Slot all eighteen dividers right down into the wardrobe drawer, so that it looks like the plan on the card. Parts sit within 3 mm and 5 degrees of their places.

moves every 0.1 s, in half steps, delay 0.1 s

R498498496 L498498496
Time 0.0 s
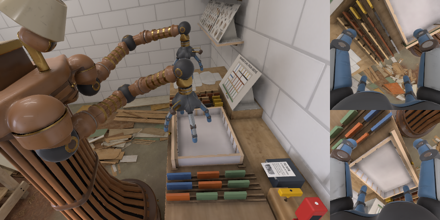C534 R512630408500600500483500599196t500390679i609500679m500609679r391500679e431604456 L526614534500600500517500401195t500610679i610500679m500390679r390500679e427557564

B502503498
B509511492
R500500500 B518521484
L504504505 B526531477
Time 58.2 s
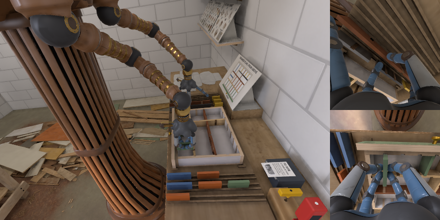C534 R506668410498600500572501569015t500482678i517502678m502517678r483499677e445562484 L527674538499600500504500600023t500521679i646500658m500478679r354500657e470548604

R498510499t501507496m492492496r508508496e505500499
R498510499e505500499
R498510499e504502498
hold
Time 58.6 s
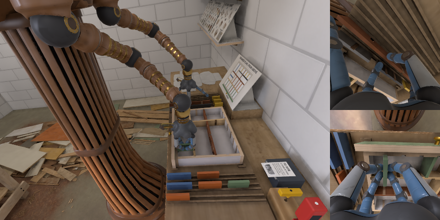C534 R506670410498600500572501569015t500482678i517502678m502517678r483499677e445563484 L527674538499600500504500600023t500521679i646500658m500478679r354500657e470548604

R497502498
hold
hold
R499514497 L498514499501502498500
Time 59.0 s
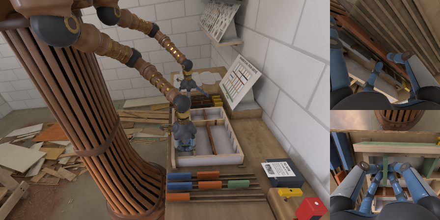C534 R506671410498600500572501569015t500482678i517502678m502517678r482499677e445563483 L527674538499600500504500600023t500521679i646500658m500478679r354500657e470548604

R499530497 L498532499
R498538499 L497538498
R498536499 L497532498
R498530499501500498500 L498516499
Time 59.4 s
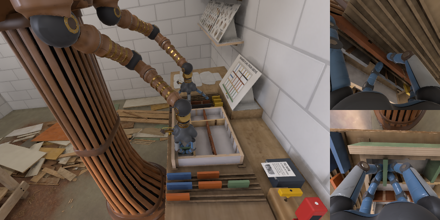C534 R506678409498600500572501569015t500482678i517502678m502517678r482499678e445566482 L527681538500600500505500600023t500521679i646500658m500478679r354500657e470552602

R498522499t501505497i492496496m496494497r506504497 L498504499t500498500m500503500
R498512499t500502499i497498499m498498499r502502499 L499498497t500495500m500505500
R498504499t500499500i501500500m500501500r499500500 Lm500505500
Rt500499500m499502500r498501500 Lt500495500m500505500
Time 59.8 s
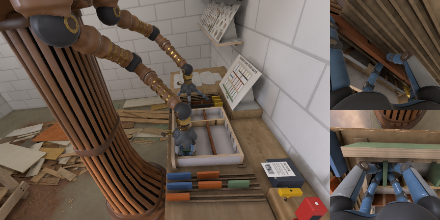C534 R506682409498600501572501569016t500482678i517503678m502517678r482498677e445568480 L527682538500600500505500600017t500518679i646500658m500481679r354500657e470553602

R498500499m499500500r500501500 Lt500495500m500505500
R498478499i501499500m499501500r499501500e506484509 Lt500495500m500505500
R500452496t500497500i504499500m499504500r496501500 L498498499t500495500m500501499
R516436482t500493500i508498500m498508500r492502500 Lt500494496i499500501m500510494r501500501
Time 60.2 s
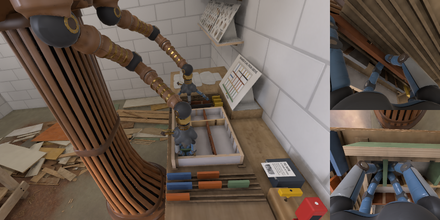C534 R507679409498600501572501569020t500480678i519503678m502519678r480498678e445567481 L528682538500600500505500600009t500513680i646500657m500485680r354500657e470553602

R533434464t500492500i509497500m498508501r492502501 Lt500483488i495500504m500527481r503500503
R555452444t500496500m498506501r496501501 Lt500474480i493500506m500541468r506500505
R571476429500502500500e581512456 Lt500472478i493500506m500543464r508500506
R578492421i499499500m499500500e588516444 Lt500473479i492500506m500542465
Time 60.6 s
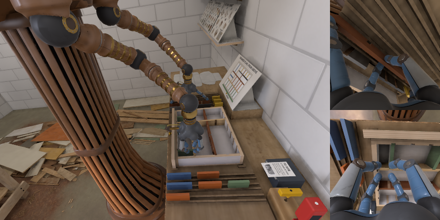C534 R516667401498600501572501569035t500473678i528500678m500528679r473500678e453565479 L527683538500600500505500600005t500511678i645500658m500486678r355500658e470553602

R580496422t500500501m500499500e582518438 L499494497r508500506
R579498424499500497500e577514435 L498474499
R576498425i499500500e576510434 L496450500
R578498426500502496500e574508428 L496430500
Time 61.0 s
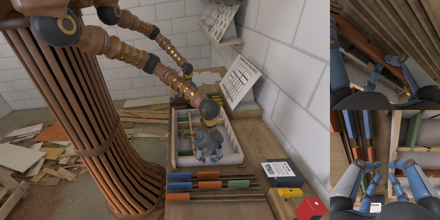C534 R534667384498600501573501569035t500473679i528500679m500527679r473500678e472569466 L528679538500600500505500600005t500511677i645500658m500486678r355500658e470552602

R579498424e572506424 L497418493
R580500422498502496500e568500422 L501420472
R576504425e562498421 L503432445
R570512435e551500423 L505456419
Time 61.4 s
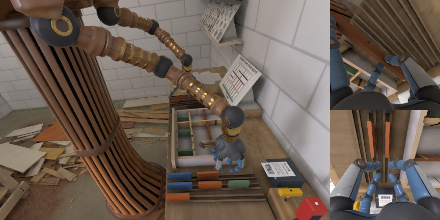C534 R551667368498600500573501568035t500473679i527500679m500527679r473500678e488569449 L528663534501600500505500600005t500511677i645500658m500486678r355500658e470543606

R557524445500502496500e540504431 L507476404
R534536467e520510451 L506490394
R513538487e505512473 L505496391
R500522500 L505498391
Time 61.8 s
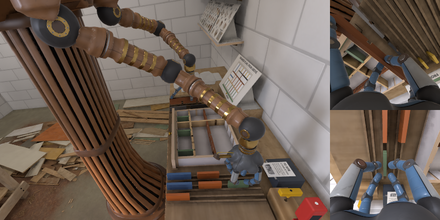C534 R562673358499600501574500567035t500473679i527500678m500527679r473500678e497570434 L530658513500600501505499600005t500511677i645500658m500486678r355500658e481546598

L506498394
L505498391498500499500e559530426
R498500499 L505498391
L508498390
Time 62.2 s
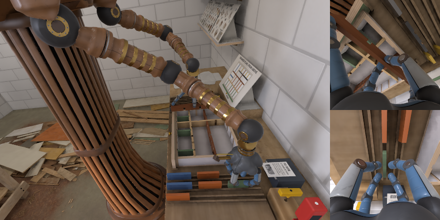C534 R562675359500600500574500567035t500473679i527500678m500527679r473500678e497571433 L532658490500600500505500600005t500511677i645500658m500486678r355500658e494553583

L507498389
L508496390
L505498391e546518409
L504498393
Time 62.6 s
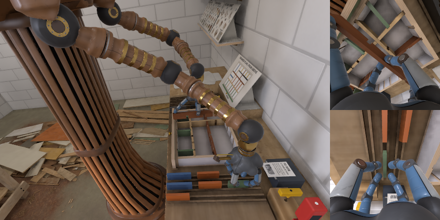C534 R562675359500600500574500567035t500473679i527500678m500527679r473500678e496571433 L534658469500600500505500600005t500511677i645500658m500486678r355500658e505560565

L506498394
L506500398
L505506407e524510411
L503516434e514508434
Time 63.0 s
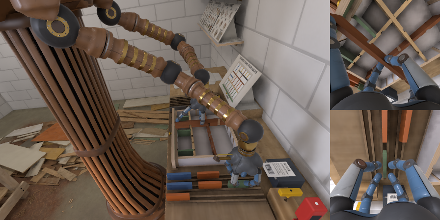C534 R562675359500600500574499567035t500473679i527500678m500527679r473500678e496571433 L536659443499600501505500600005t500511677i645500658m500486678r355500658e513563544

L501520463
L498514487
L498504499
hold
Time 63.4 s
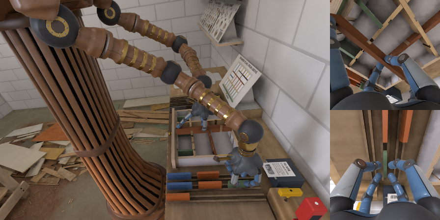C534 R562675358500600501574499567035t500473679i527500678m500527679r473500678e496571433 L536662436500600500505500600005t500511677i645500658m500486678r355500658e515565534

hold
hold
hold
hold
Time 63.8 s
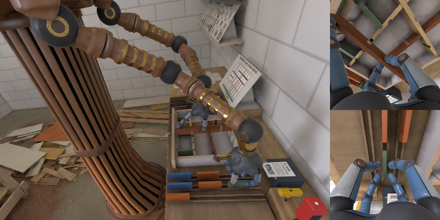C534 R562675359500600500574499567035t500473679i527500678m500527679r473500678e496571433 L537662436500600500505500600005t500511677i645500658m500486678r355500658e515565534

L499498502
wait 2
L497498501
hold
L497500501
L497504501
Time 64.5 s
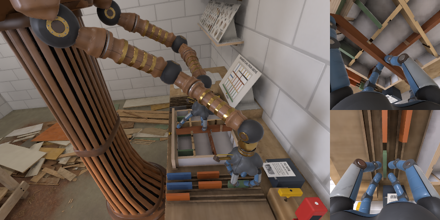C534 R562675358500600500574499567035t500473679i527500678m500527679r473500678e496571433 L537662436500600500505500600005t500511677i645500658m500486678r355500658e515565534

L497508501498500499500
L497510501
L497510501
L497510501
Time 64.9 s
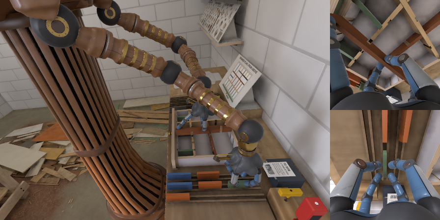C534 R562675358500600500574499567035t500473679i527500678m500527679r473500678e496571433 L537664436500600499505501600005t500511677i645500658m500486678r355500658e514566535

L498508499
L498508499
L497508501
L497510501
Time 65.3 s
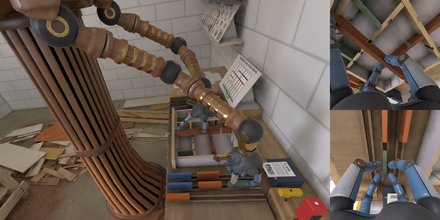C534 R562675358500600500574499567035t500473679i527500678m500527679r473500678e496571433 L537667436500600499505501600005t500511677i645500658m500486678r355500658e513567534

L499510502
L497510501
L497510501
L497510501
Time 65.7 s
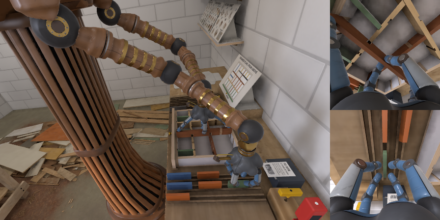C534 R562675358500600500574499567035t500473679i527500678m500527679r473500678e496571433 L537669436500600499505501600005t500511677i645500658m500486678r355500658e513568534

L499508502
L499508502
L499510502
L497510501
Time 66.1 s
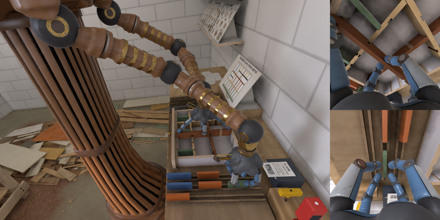C534 R562675358500600500574499567035t500473679i527500678m500527679r473500678e496571433 L537672436500600499505501600005t500511677i645500658m500486678r355500658e512570533

L497510501
L497510501
L497510501
L497510501
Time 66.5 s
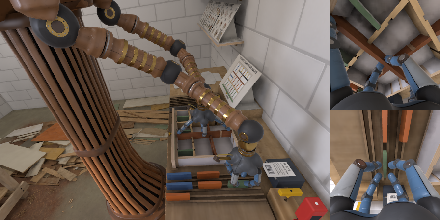C534 R562675358500600500574499567035t500473679i527500678m500527679r473500678e496571433 L537674436500600499505501600005t500511677i645500658m500486678r355500658e511571533

hold
hold
hold
hold
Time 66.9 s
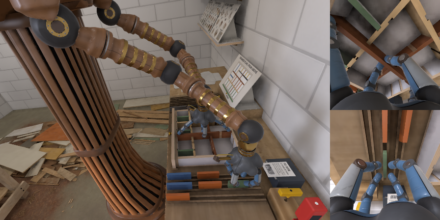C534 R562675358500600500574499567035t500473679i527500678m500527679r473500678e497571433 L537676436500600499505501600005t500511677i645500658m500486678r355499658e511571532

hold
hold
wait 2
R497514501 L497508501
R495532501t500504499i498500500m500497500r502500500 L499516502e501502491
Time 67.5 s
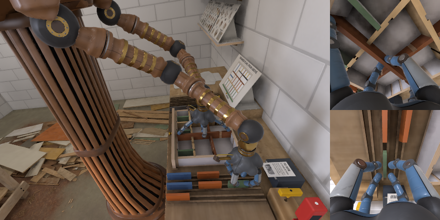C534 R562675358500600500574499567035t500473679i527500678m500527679r473500678e496571433 L537676436500600499505501600005t500511677i645500658m500486678r355499658e511571532

R496538500t500506500i496500501m500495500r504500501 L497518501e501502491
R499532502498500499500i496500500m500495500r504500500 L497514501t500480486i495500504m500534475r505500504
R499518502t500505500i495500500m500495500r505500500 L497508501t500493496i498500502m500513493r502500502
Rt500505500i494500500m500495500r506500500 L499502502t500501500i500499500m500499500r500499500
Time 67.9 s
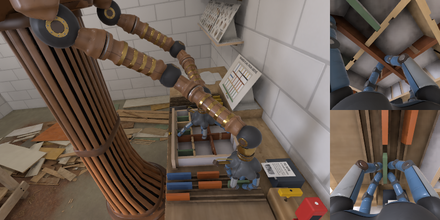C534 R562683358500600500574500567026t500478679i524500679m500523679r476500679e495574430 L537680436500600499505501600005t500511677i645500658m500486678r355499658e511572531

Rt500506500m500494500 Li500499500m500499500r501500500
Rt500500499i500500499m500499500r503500500 L497496501t500501499i499500500m500499499
R497498501t500503498i494500497m500494497r505500497 L497476501t500502499i500501500m500499499
R497496501t500506496i490499494m499490494r509501495 L499454506t500506500m500496499r498500499
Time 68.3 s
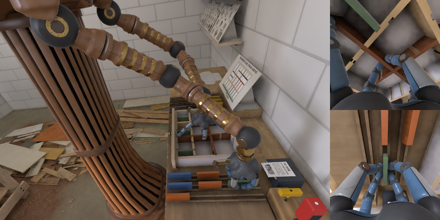C534 R562683359500600500574500567020t500481680i521500680m501520680r480500680e495575430 L537680437500600499505501600010t500513678i645500658m500483679r357499658e511572531

R497476501t500509495i487499493m499487492r511501493 L502440527500498500500t500507501i501500500m500495500r499500500
R497452501i489498494 L501438552500494500500
R497432501i490497495m497491495r508503495e513472517 L504452578500486500500t500503501m500498500r499501500e493476573
R492422505i490495495m496492496r507505496e515468521 L506470595501482503500e483482581
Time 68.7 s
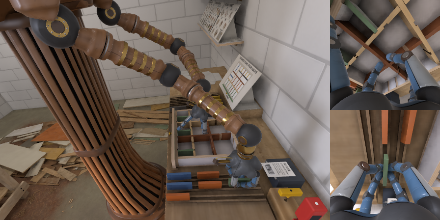C534 R562678359501600500574500567014t500483678i518502678m503517677r484497677e495573433 L537668442501600499503501600021t500520678i646500657m500479679r356499658e511568540

R483424520m495492496e503472537 L508484603501480503500e473488582
R469434535e486480550 L507490605502478501500e466490582
R452454555i490494495r507506497e469488563 L508490606502478501500e462488578
R438474568e453494570 L508492606502478501500e459488576
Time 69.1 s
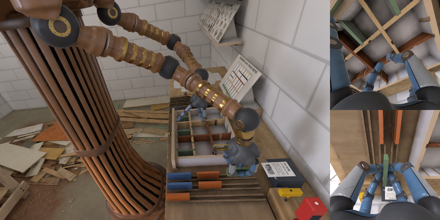C534 R559663363501600500574499567014t500483678i518502678m502517677r484498677e494567443 L539664464501600499488501599022t500521679i646500658m500479678r354500657e505565559

R431490575i490493495m495492496e445498572 L507492605502478501500e459486571
R430498577e440498569 L508492603502480501500
R432500578i491492495m494492496r507507496e437496565 L508490603502480501500
R430500577e434492563 L509490601502478501500
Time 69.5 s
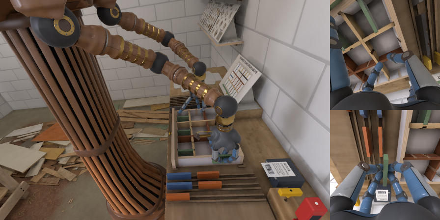C534 R545659379502600499574499567014t500483678i518502678m502517677r484498677e481566460 L541662487500600499472501596023t500521679i646500658m500479678r354500658e495562576

R430502577e430488561 L509492601502478501500
R430502577e430484558 L508492603502480501500
R430500577e428482557 L507490605500480500500
R430500577t501507497m493492496r507508496e426480553 L508490603500478500500
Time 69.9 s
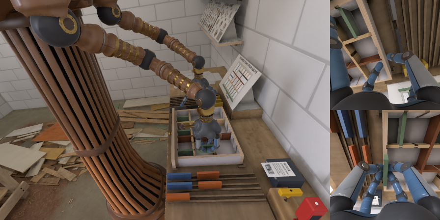C534 R532659394501600499574499567015t500483678i518502678m502517677r484498677e464564474 L543661507500600499458501591023t500521679i646500658m500479678r354500658e484558590

R429500578e423474549 L508490603503478499500
R433502576e424472545 L508490603503478499500
R437506569t501507496m492491495e428474538 L506490597502480501500
R445512560e437478530 L508492591502480501500
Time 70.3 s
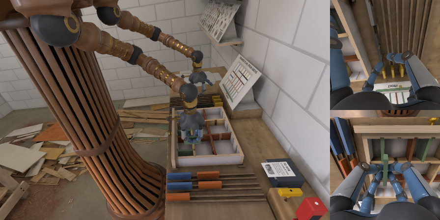C534 R515659413501600500574499567015t500483678i518502678m502517678r484499677e446559486 L545659534500600500442500582023t500521679i646500658m500479678r354500658e472554600

R462522540 L506492574500484500500
R479530520 L502494550500490500500
R492520505 L502496524
R498506499 L500498504503498499500
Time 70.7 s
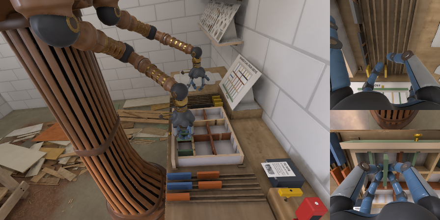C534 R507664423501600499574500567014t500483678i518502678m502517678r483498677e435557490 L546658550500600499433500574023t500521679i646500658m500479678r354500658e465552605

hold
hold
hold
hold
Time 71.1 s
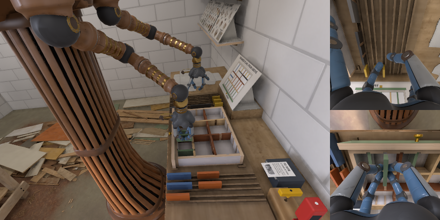C534 R507665423500600500574500567014t500483678i518502678m502517678r483498677e435557489 L547658551500600500432500574023t500521679i646500658m500479678r354500658e465551605

Rt501507496 L498498496
Rt501507496
Rt501507496
Rt501507496
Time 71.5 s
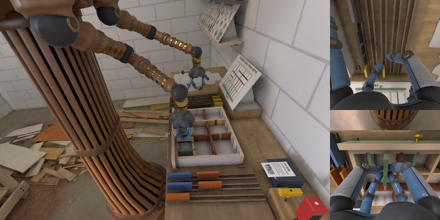C534 R507665423500600500574500567014t500483678i518502678m502517678r483498677e435557489 L547658551500600500432500574023t500521679i646500658m500479678r354500658e465552605

Rt501507496
Rt501507496
R498500496500498500500t502507496
R498504496502496501500t502507496
R499508497502496501500t502507496
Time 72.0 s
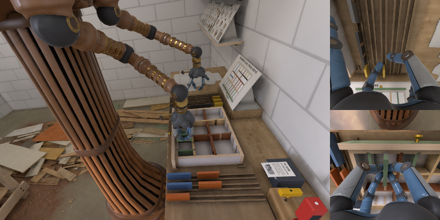C534 R507665423500600500573500568014t500483678i518502678m502517678r483498677e435557489 L547658551500600500432500574023t500521679i646500658m500479678r354500658e465552605

R499510497t502507496
R499510497500498500500t502507496
R497510498t502507496
R497510498t502507496
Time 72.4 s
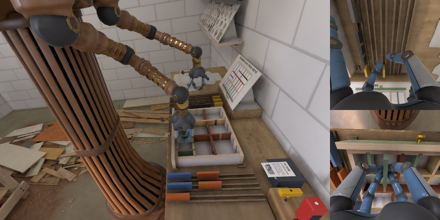C534 R507667423500600500572500569014t500483678i518502678m502517678r483498677e436559488 L547658551500600500432500574023t500521679i646500658m500479678r354500658e465552605

R497510498t502507496
R498510496t502507496
R499510497t502507496
R498508499t502507496
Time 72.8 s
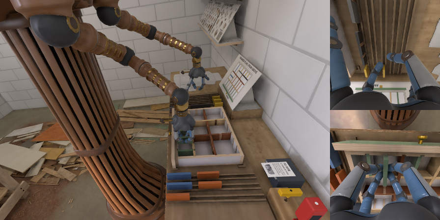C534 R507670423500600500572500569014t500483678i518502677m502517677r483498677e436560488 L547658551500600500432500574023t500521679i646500658m500479678r354500658e465552605

Rt502507496
Rt502507496
Rt502507496
Rt502507496
Rt502507496 Lt500505502i499500501m500496502r502500501
Rt502507496 Lt500526508i490500508m500474508r510500508
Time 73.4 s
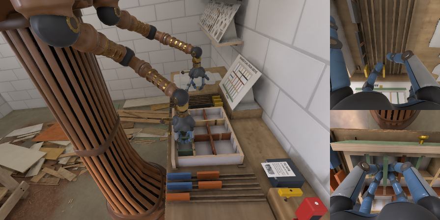C534 R507671423500600500572500569015t500483678i518502677m502517677r483498677e435561487 L547658551500600500432500574023t500521679i646500658m500479678r354500658e465552605

Rt502507496 Lt500553508i478500515m500443508r522500515
Rt502507496 Lt500567502i469500518m500425500r530500518
Rt502507497 Lt500560493i474500513m500436493r526500514
Rt502507497 Lt500537491
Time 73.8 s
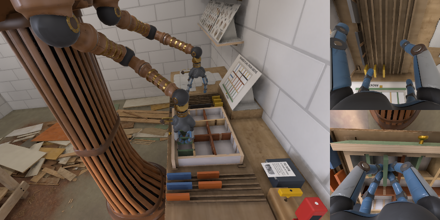C534 R507671423500600500572500569015t500483678i518502677m502517677r483498677e435561487 L547658551500600500432500574148t500583686i620500674m500416686r379500674e465552605

Rt502507496 Lt500518495
Rt502507496 Lt500506498
Rt502507496
Rt502507496
